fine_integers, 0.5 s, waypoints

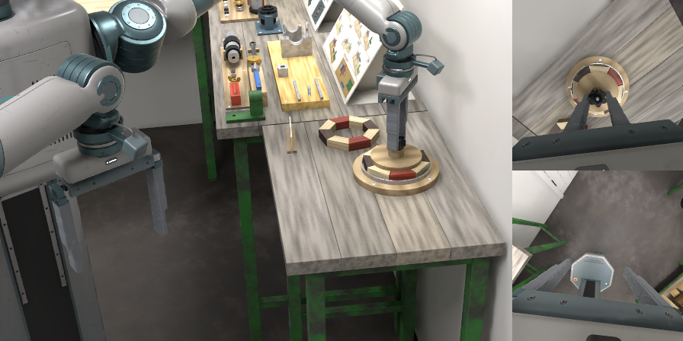R 442 -8 1080, 0 0 -100, 0 -100 0, 128. L 243 764 888, 0 0 -100, 44 -90 0, 38. Base. Camera 1359 -376 1760, -71 48 -51, 59 81 -6
44157,-815,108012,31397,3,-32,12800,24318,76429,88848,30561,7115,-64,3844,0,0,0

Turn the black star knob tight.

44194,-794,108006,31406,4,-19,12800,24458,76405,88901,30417,-7597,1,31,0,-4,-5
